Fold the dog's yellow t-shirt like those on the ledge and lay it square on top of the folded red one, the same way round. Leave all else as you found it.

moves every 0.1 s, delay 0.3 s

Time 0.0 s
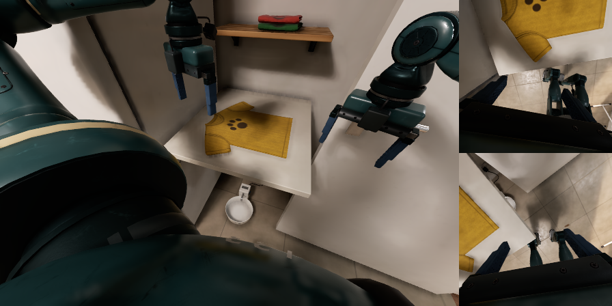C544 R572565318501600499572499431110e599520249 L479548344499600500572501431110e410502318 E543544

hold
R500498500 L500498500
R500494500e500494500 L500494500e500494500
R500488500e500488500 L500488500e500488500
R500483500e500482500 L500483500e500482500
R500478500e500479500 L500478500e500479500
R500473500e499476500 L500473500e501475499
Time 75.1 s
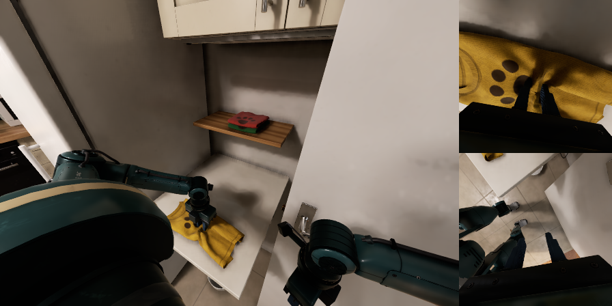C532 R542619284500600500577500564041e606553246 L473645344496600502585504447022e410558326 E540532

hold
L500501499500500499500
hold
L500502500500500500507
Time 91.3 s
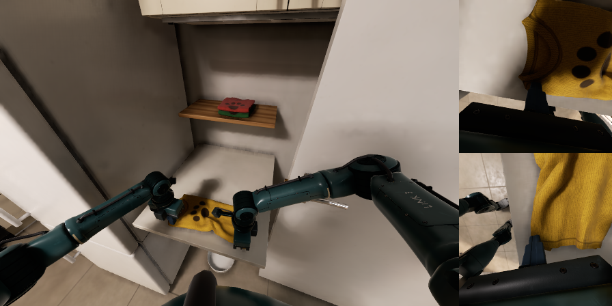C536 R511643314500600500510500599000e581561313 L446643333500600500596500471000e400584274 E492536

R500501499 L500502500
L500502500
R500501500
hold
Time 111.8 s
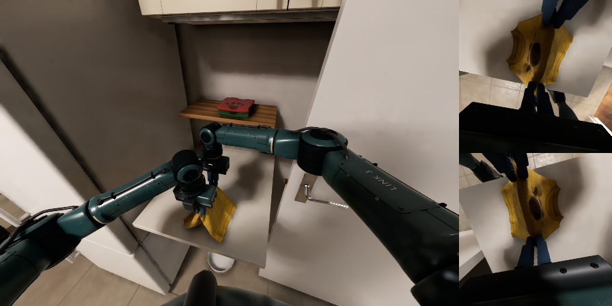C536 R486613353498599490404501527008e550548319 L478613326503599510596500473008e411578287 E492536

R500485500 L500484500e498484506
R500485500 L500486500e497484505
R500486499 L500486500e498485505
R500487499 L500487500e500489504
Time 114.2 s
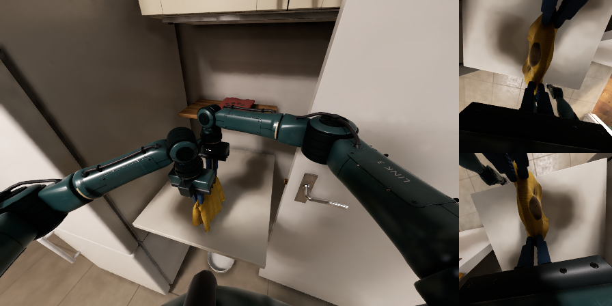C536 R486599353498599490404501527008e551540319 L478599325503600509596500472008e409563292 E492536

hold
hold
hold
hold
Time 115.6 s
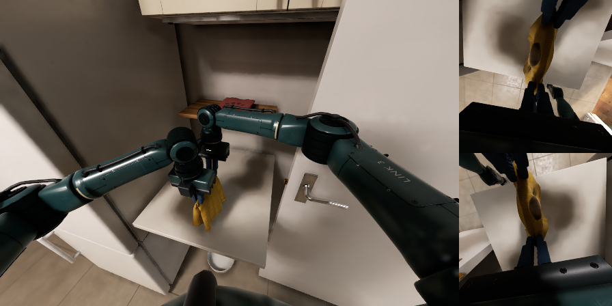C536 R486599353497599490404500529008e551540319 L477599326502600509596500471008e409563292 E492536

R503495500501510502500 L495495504501510502500
R503494500501510502500 L494494504501510502500
R504494500501510503500 L494494504502510503500
R504493500501510503500 L495494505502510503500
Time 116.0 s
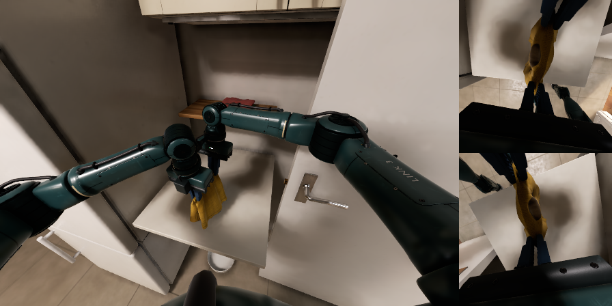C536 R487597353493599491409497541008e556540320 L475597327501599512591503459008e408561292 E492536

R503493500502510503500 L495493505502510503500
R502492500502510503500 L494492506502510503500
R503492500502510504500e513494499 L494492506503510503500
R503492499502510504500 L495492506503510503500
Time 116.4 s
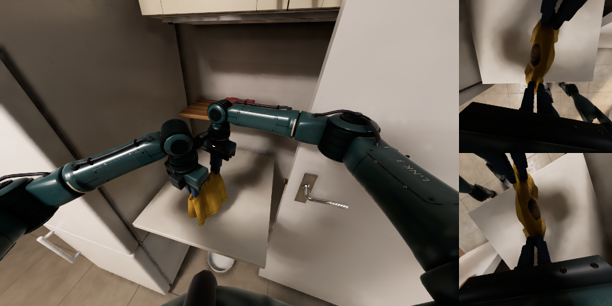C536 R489595353488599494416493554008e561539319 L473595329500599514584508446008e406558292 E492536

R503492499503510504495 L495492506504510503500
R502491500503510504500 L495491507504510504500
R502490500503510504500 L495491507504510504495
R502490500504510504500 L496490507504510504500
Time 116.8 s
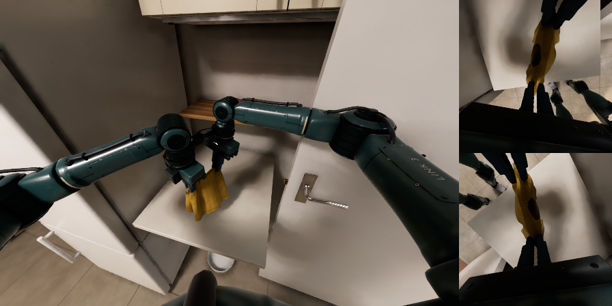C536 R490592353482598500425487565008e566537319 L471592332498598517575513435008e405556292 E492536

R502490500504510504500 L496489507505510503500
R502489500504509504500 L496489507505509503500
R501489500505509504500 L496489508505509504500
R501489501505509504500 L496489508506509504500
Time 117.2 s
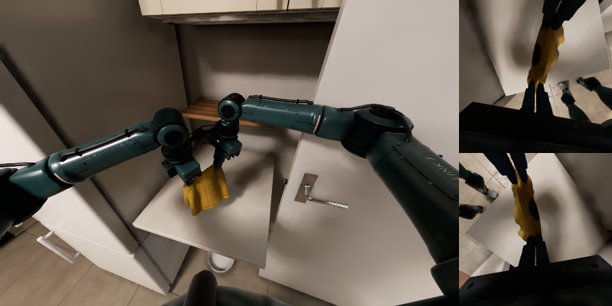C536 R491588353477597508436479574005e572536318 L469588335495597524564521426005e404553292 E492536

R501489501505508504500 L496488507506509504500
R500488501506508504500 L496488507507508504500
R500487501507508504500 L497487508508508504500
R500486501508508505500e509490496 L497487509508509504500
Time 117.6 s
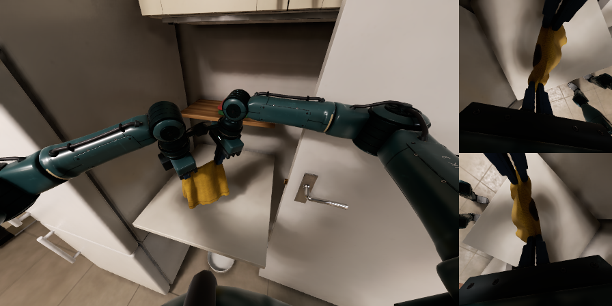C536 R491583353473595518448470580005e576534317 L467583338494595532552530420005e403549292 E492536

R501486502509508505500 L496486509509509504500
R500485502510508505500 L496485509510508504500
R500485502510508504500 L497485509511508504500
R500485503510507504500 L497484510511507504500
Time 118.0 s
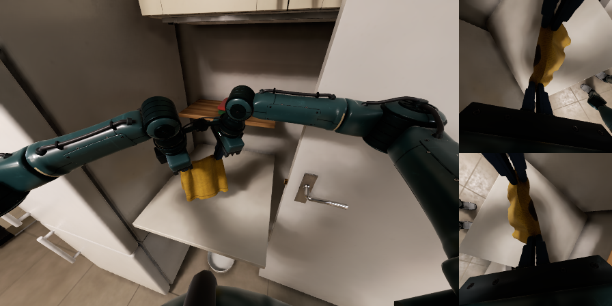C536 R491578354470591530460459582005e579531315 L466578341493590542540541418005e401547291 E492536

R499484503511507504500 L497484509511507504500
R499484503511506504500 L497483509512507504500
R499483502512506504500 L497483508512507503500
R500483503512506504500 L498483508512506503500e492492495
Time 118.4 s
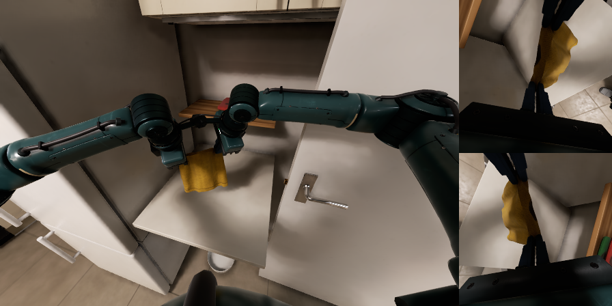C536 R491572355469583546471445579005e582528314 L464572345494583556529555421005e399544290 E492536

R499483502512505503500 L498482507512505503500
R499483502511504503500 L498482507512504503500
R499482502511504503500 L498482506511504502500
R499482502511503502500 L498482505511503502500
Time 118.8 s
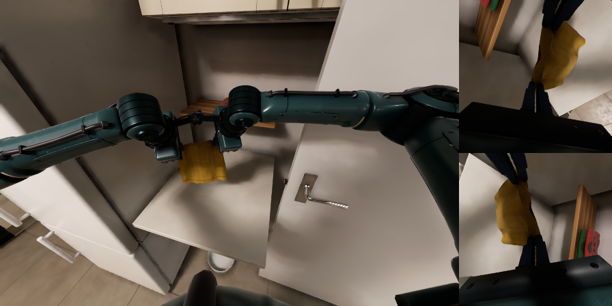C536 R491564356469572562482431570005e583526314 L463565349496572569519568430005e396542288 E492536

R499482502510502502500 L498482504511503502500
R499482502510502502500 L499482503510502503500
R499481502509502502500 L499482503509502502500
R499482501509501502500e498491498 L499481503509501502500
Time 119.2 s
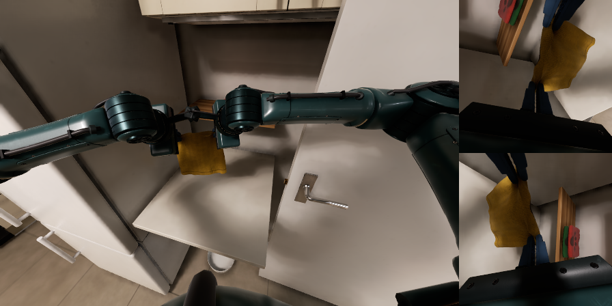C536 R491557357470560575488420559005e582524313 L462557351498560580513580441005e393540285 E492536

R499481501509501502500e499491498 L498481503509501502500
R499481501509501501500 L499481502509501502500
R499481501509502501500 L499481502509501501500
R499481501509501502500 L499480502509501501500
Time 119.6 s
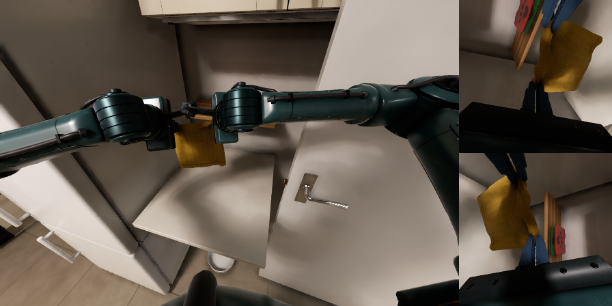C536 R490549357471548582492413548005e581521313 L462549352499549587509587452005e392538284 E492536

R499481501508501502500 L499481502509501501500
R500481501508501501500 L499481502508501501500
R500481501508501501500 L499481502508501501500
R499481501508501501500 L499481501508501502500
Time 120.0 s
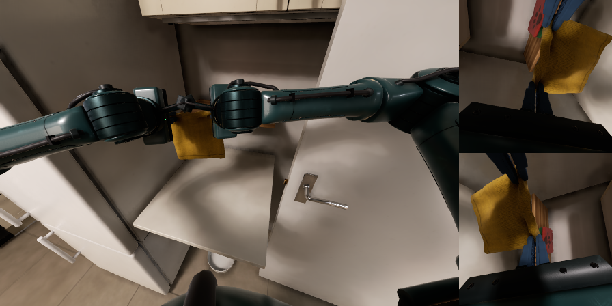C536 R490542358471537588494407537005e580519313 L461542353499537593506593463005e391537283 E492536

R499481501508501501500 L499481501508501502500
R499481501507501501500 L499481501507500501500
R500482501507500501500 L499482501507500501500
R500482501507500501500e500492497 L500482501507500501500
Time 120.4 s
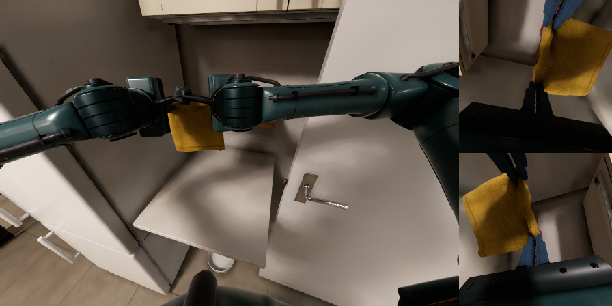C536 R489534358472526592496404526005e580517312 L461534354500527596504596473005e390536283 E492536

R500483500506500501500 L500482501507501501500
R499483500506501501500 L500483501506501501500e499494498
R500483500506501501500 L499484501506500501500e499493498
R500484500505500501500 L499484500506500500500
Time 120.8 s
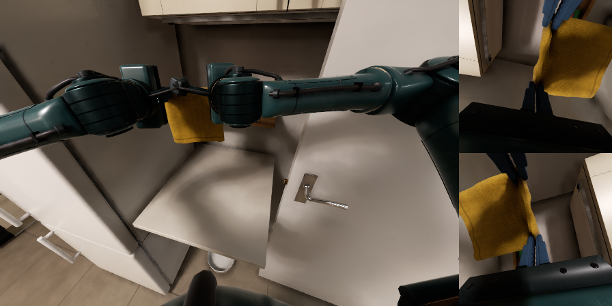C536 R489526359472517595498401517005e579515311 L461526355500517599502599483005e390534282 E492536

R500484500505500501500 L500484500505500500500
R500485500505500501500 L500485500505500501500
R500487500505500500500 L500487500505500501500
R500492500503500500500 L500492500
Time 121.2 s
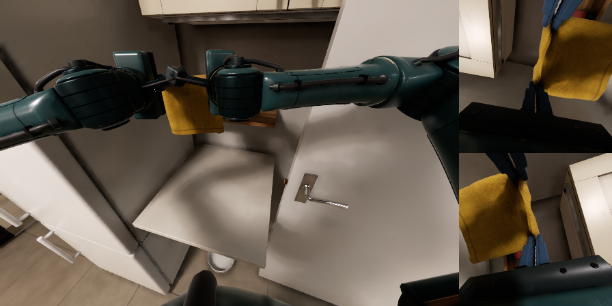C536 R489519359473509596499400509005e579512311 L461519355501509600501600491005e389532281 E492536

hold
hold
L500500500
hold
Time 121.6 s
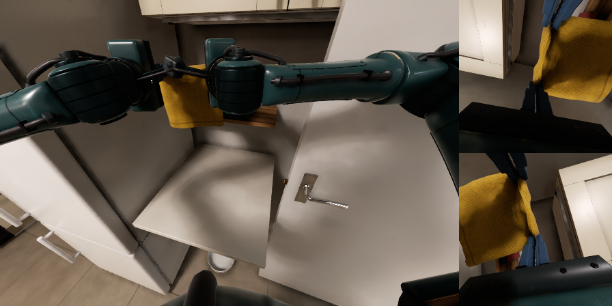C536 R489514359473503596500400503005e579511310 L461514355501503600501600497005e390531281 E492536

hold
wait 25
Re500507503
Re499522509
Re496538514
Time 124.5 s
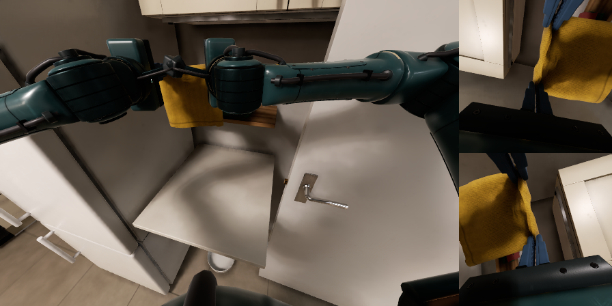C536 R489514359473503596500400503005e579511310 L461514355501503600501600497005e390531281 E492536

R500500501e493545515
Re490547513
Re486545510
R500500500501500500500e484546508
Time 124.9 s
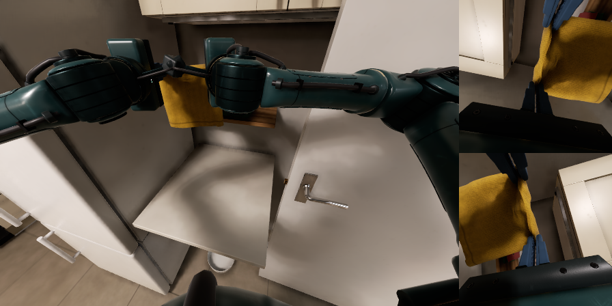C536 R489514359473504596500400504005e578519313 L461514355501503600501600497005e390531281 E492536

Re482546505
Re478545502
Re474544499
Re471542496
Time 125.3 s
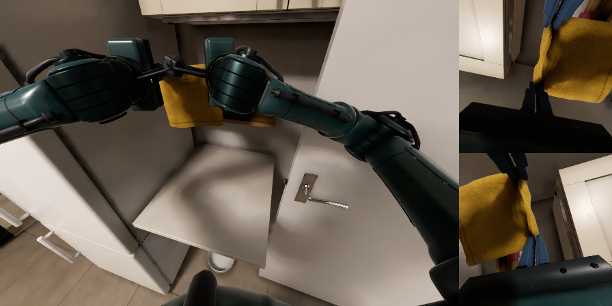C536 R489514359472504596499400504005e573539318 L461514355501503600501600497005e390531281 E492536

Re469541493
Re466539490
Re463537486
Re461534483
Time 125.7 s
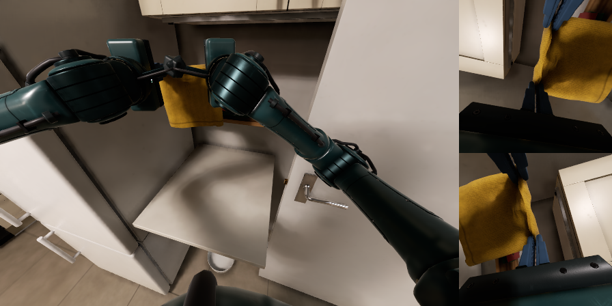C536 R489514359472503596500400504005e563557318 L461514355501503600501600497005e390531282 E492536

Re459531480
Re457527477
Re462520478
hold
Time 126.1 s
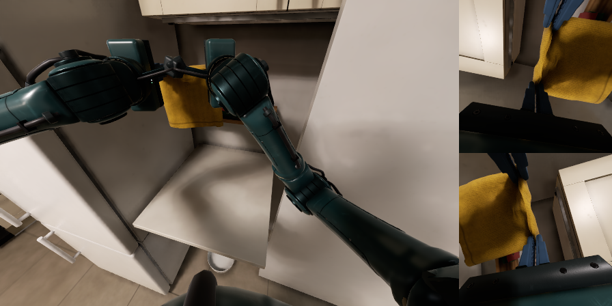C536 R489514359472504596500400504005e548573312 L461514355501503600501600497005e390531281 E492536

hold
hold
hold
hold
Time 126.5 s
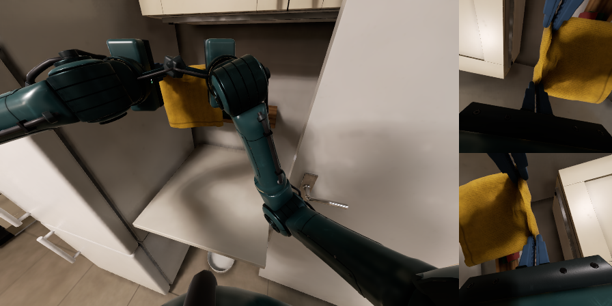C536 R489514359473503596500400503005e534581305 L461514355501503600501600497005e390531282 E492536

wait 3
Le502512504
Le506527509
Le510536513
Le513539512
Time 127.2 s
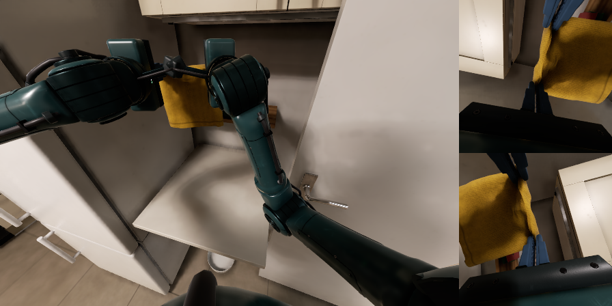C536 R489514359473503596500400503005e534581305 L461514355501503600501600497005e390531281 E492536

Le518540512
R500500500 Le523541512
Le525540510
Le529540509
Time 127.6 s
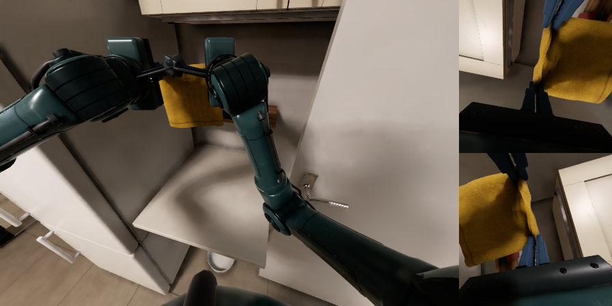C536 R489513359473503596500400503005e534580305 L461513355501503600501600497005e393543286 E492536

Le533538508
Le536537506
Le538534504
Le543531503
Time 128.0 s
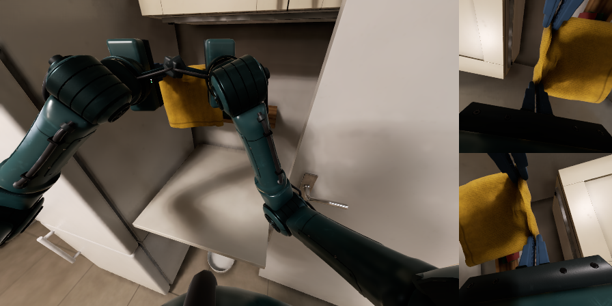C536 R489514359473503596500400503005e534581305 L461514355501503600501600497005e403560290 E492536

Le546529501
Le549525499
Le550521497
L500500500e537514497
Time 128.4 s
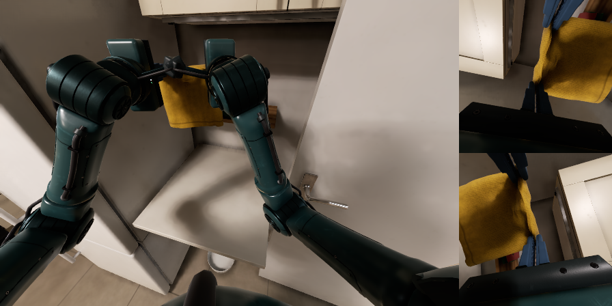C536 R489514359473503596500400503005e534581305 L461514355501503600501600497005e420575292 E492536

Le516506498
hold
hold
hold
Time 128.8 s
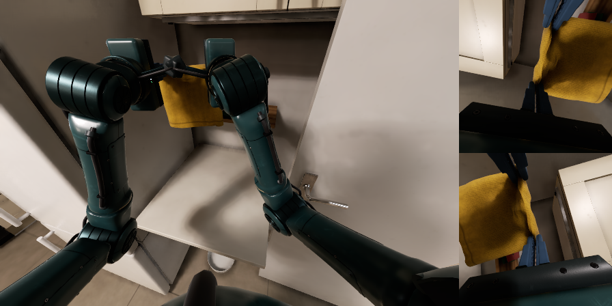C536 R489514359473503596500400503005e534580305 L460514355501503600501600497005e438583291 E492536

hold
hold
L500500500
hold
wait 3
